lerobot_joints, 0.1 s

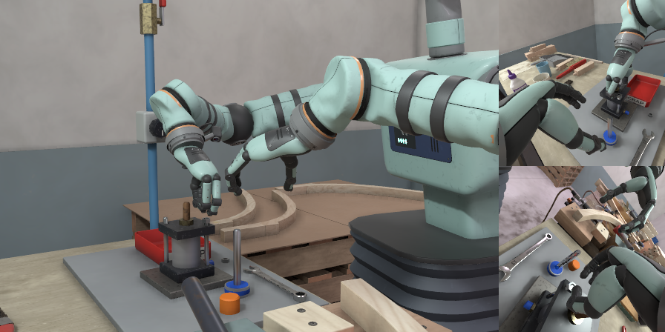R joints 76 35 -51 85 123 -88 -16, 502 -1 129, 0 0 -100, -17 99 0, 7, tips 15 25 91, 15 54 91, 6 36 60. L joints 54 76 -36 130 91 -61 85, 449 130 200, -11 -56 -82, -98 20 0, 60, tips 12 -3 105, 20 -75 105, 6 -76 105. Torso joints 222. Base. Camera 705 865 346, -30 -94 -15, -95 31 0
{"right_j1.pos": 75.9, "right_j2.pos": 35.3, "right_j3.pos": -51.3, "right_j4.pos": 84.8, "right_j5.pos": 122.8, "right_j6.pos": -88.2, "right_j7.pos": -15.9, "right_grip.pos": 9, "right_thumb_x.pos": 14.6, "right_thumb_y.pos": 24.9, "right_thumb_z.pos": 91.0, "right_index_x.pos": 14.8, "right_index_y.pos": 53.6, "right_index_z.pos": 91.2, "right_middle_x.pos": 5.6, "right_middle_y.pos": 36.3, "right_middle_z.pos": 59.7, "left_j1.pos": 54.4, "left_j2.pos": 75.7, "left_j3.pos": -36.1, "left_j4.pos": 130.0, "left_j5.pos": 91.2, "left_j6.pos": -60.7, "left_j7.pos": 85.2, "left_grip.pos": 75, "left_thumb_x.pos": 12.3, "left_thumb_y.pos": -2.8, "left_thumb_z.pos": 104.9, "left_index_x.pos": 20.4, "left_index_y.pos": -75.3, "left_index_z.pos": 105.1, "left_middle_x.pos": 5.6, "left_middle_y.pos": -75.6, "left_middle_z.pos": 105.2, "t1.pos": 222.1, "forward.pos": 0.0, "left.pos": 0.0, "turn_left.pos": 0.0}

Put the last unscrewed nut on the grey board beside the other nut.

{"right_j1.pos": 75.9, "right_j2.pos": 35.3, "right_j3.pos": -51.3, "right_j4.pos": 84.8, "right_j5.pos": 122.8, "right_j6.pos": -88.2, "right_j7.pos": -15.9, "right_grip.pos": 13, "right_thumb_x.pos": 14.5, "right_thumb_y.pos": 23.3, "right_thumb_z.pos": 90.2, "right_index_x.pos": 14.4, "right_index_y.pos": 56.6, "right_index_z.pos": 91.2, "right_middle_x.pos": 5.6, "right_middle_y.pos": 36.3, "right_middle_z.pos": 62.7, "left_j1.pos": 54.4, "left_j2.pos": 75.7, "left_j3.pos": -36.1, "left_j4.pos": 130.1, "left_j5.pos": 91.2, "left_j6.pos": -60.7, "left_j7.pos": 85.3, "left_grip.pos": 75, "left_thumb_x.pos": 12.4, "left_thumb_y.pos": -2.5, "left_thumb_z.pos": 104.8, "left_index_x.pos": 20.4, "left_index_y.pos": -74.9, "left_index_z.pos": 105.1, "left_middle_x.pos": 5.6, "left_middle_y.pos": -75.8, "left_middle_z.pos": 105.3, "t1.pos": 222.1, "forward.pos": 0.1, "left.pos": 0.0, "turn_left.pos": 0.0}
